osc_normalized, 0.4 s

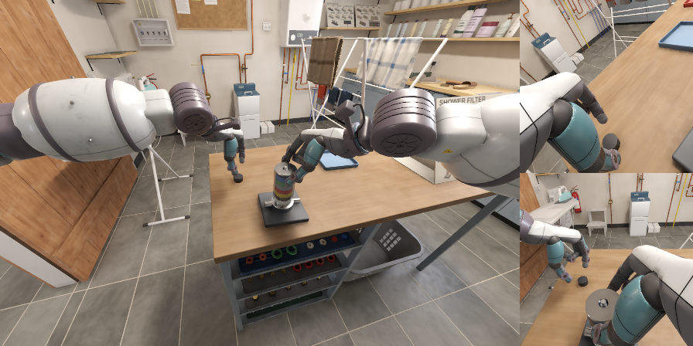R 626 -99 1007, -3 57 -82, 100 4 0, 34, tips 22 20 153, 21 94 154, 9 56 79. L 751 43 948, -3 -13 -99, -96 29 0, 30, tips 21 -23 153, 22 -93 154, 9 -54 93. Base. Camera 254 -5 1287, 80 -4 -61, -5 -100 0

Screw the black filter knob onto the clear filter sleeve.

[0.000, 0.000, 0.000, 0.000, 0.000, 0.000, 0.68, 0.000, 0.000, 0.000, 0.000, 0.000, 0.000, 0.000, 0.000, 0.000, 0.110, 0.018, -0.154, 0.158, -0.029, -0.045, 0.49, 0.000, 0.000, 0.000, 0.000, 0.000, 0.000, 0.000, 0.000, 0.000, 0.000, 0.000, 0.000]
